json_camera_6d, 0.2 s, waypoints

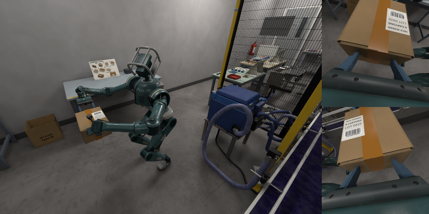R -610 36 1128, 43 88 -19, -82 30 -49, 90. L -438 162 919, -43 25 87, 82 -29 49, 90. Base. Camera 1503, 0 -86 -51
{"right": {"position": [-0.610, 0.036, 1.128], "rotation": [0.370, -0.369, -0.853, -0.821, 0.300, -0.486], "gripper": 0.090}, "left": {"position": [-0.438, 0.162, 0.919], "rotation": [-0.380, -0.921, 0.083, 0.820, -0.294, 0.491], "gripper": 0.090}, "base": [0.000, 0.000, 0.000]}

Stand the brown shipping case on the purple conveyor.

{"right": {"position": [-0.602, 0.036, 1.120], "rotation": [0.367, -0.394, -0.843, -0.816, 0.298, -0.495], "gripper": 0.090}, "left": {"position": [-0.443, 0.154, 0.924], "rotation": [-0.369, -0.927, 0.062, 0.817, -0.292, 0.498], "gripper": 0.090}, "base": [0.003, 0.005, 0.021]}
